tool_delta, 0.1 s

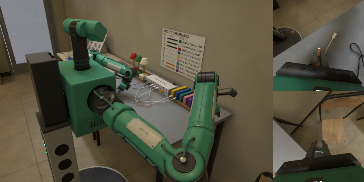R 323 506 690, 25 97 0, -2 0 -100, 25. L -137 696 1327, -49 86 11, 21 0 98, 12. Base. Camera 723, 0 45 89, 100 -1 0

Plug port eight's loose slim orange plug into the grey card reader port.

R500500500 L515497463504500493488 B500500500
